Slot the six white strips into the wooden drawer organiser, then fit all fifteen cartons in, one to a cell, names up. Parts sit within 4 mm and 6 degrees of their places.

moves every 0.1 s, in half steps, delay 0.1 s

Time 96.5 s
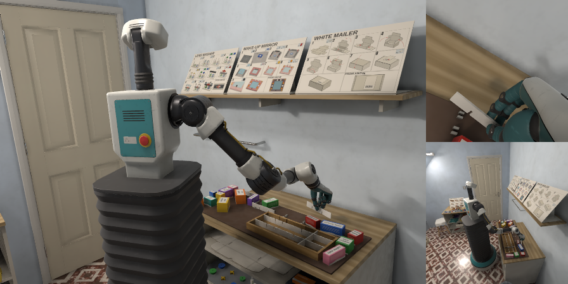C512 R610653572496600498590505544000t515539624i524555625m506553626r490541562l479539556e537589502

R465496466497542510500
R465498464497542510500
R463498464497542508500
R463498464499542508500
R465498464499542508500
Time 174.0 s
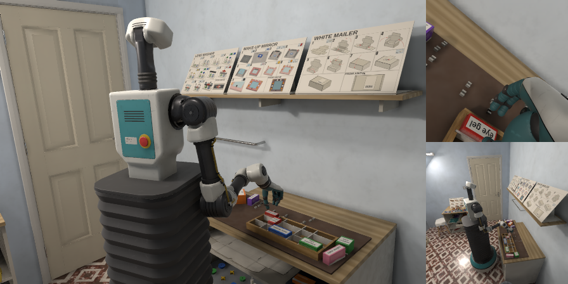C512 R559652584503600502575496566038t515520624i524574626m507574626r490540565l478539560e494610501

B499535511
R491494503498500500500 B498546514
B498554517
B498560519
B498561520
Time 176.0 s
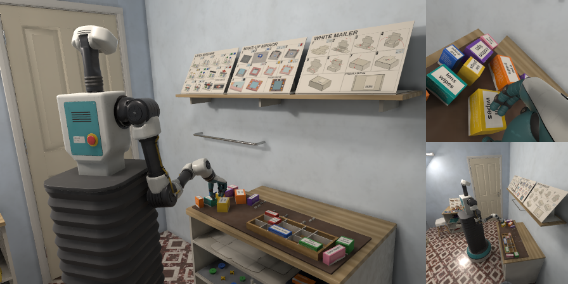C512 R495652618503600502566497575038t515520624i524574626m507574626r490540566l478539560e443610527

R497498506500490500500t500492501i500508500m500508500
R492498515500478500500t500481501i500519500m500519500
R488496523500466500500
R488498525500460500500i500510499
R488498525500456500500t500496499
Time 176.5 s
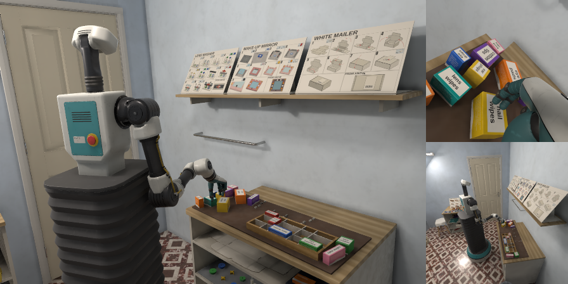C512 R494652621502600502554497584073t515503625i524591626m507591626r490540566l478539560e446609528

R488500525498456502500
R488498526498456502500
R488498526500456502500
R486500526500456500500
R486500526500456500500
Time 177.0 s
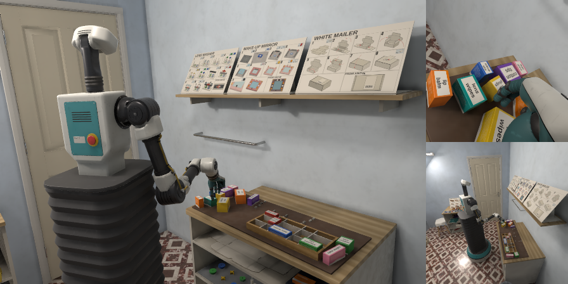C512 R492652627501600502517498598076t515501624i524592625m507592626r490540566l478539560e453608532

R486500526500458500500
R488498525500458502500
R488498525500456502500
R488498525498456500500
R488498526500456500500
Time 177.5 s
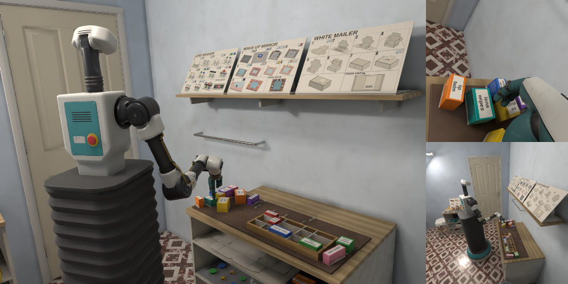C512 R489653633500600501482499598076t515501624i524592625m507592626r490540566l478539560e458605540

R488498526500458500500
R488498526500456500500
R486498524498456500500
R486502524498458500500
R488508523498462500500
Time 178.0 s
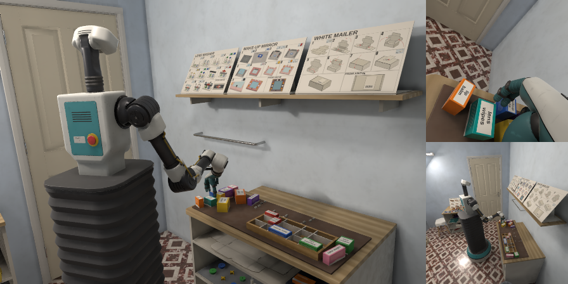C512 R487654639500600500449500586076t515501624i524592625m507592626r490540566l478539560e462601552

R489520519500468500500
R492526513500476500500
R495522505500486500500
hold
hold
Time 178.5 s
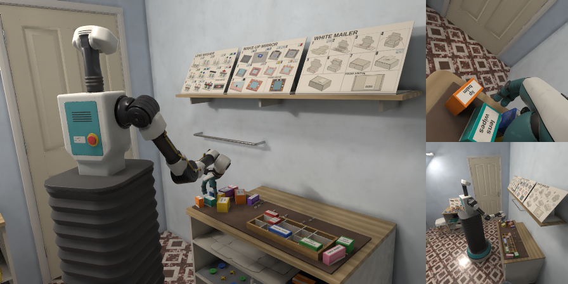C512 R485658643500600500435500576076t515501624i524592625m507592626r490540566l478539560e462597560

hold
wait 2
R496496497
hold
hold
R498496498
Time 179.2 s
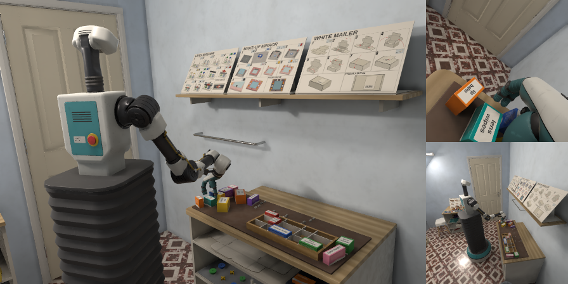C512 R485658642500600500435500576076t515501624i524592625m507592626r490540566l478539560e462597559

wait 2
R496508499
R496518499
R494526501
R496522501t500506500i500494500m500495499
R496516499
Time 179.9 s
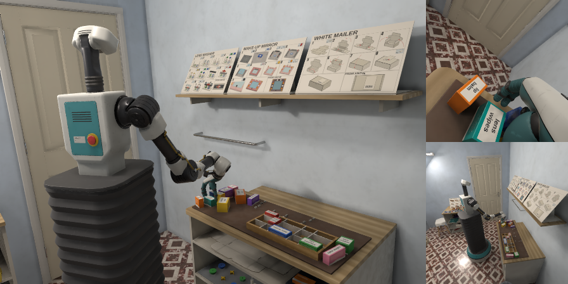C512 R485662642500600500435500576076t515501624i524592625m507592626r490540566l478539560e462597561

Rt500506500i500494500m500495500
Rt500506500i500494500m500495500
R498498498t500505500i500494500m500495500
Rt500501500i500499500m500495500
Rt500501500i500499500m499500500
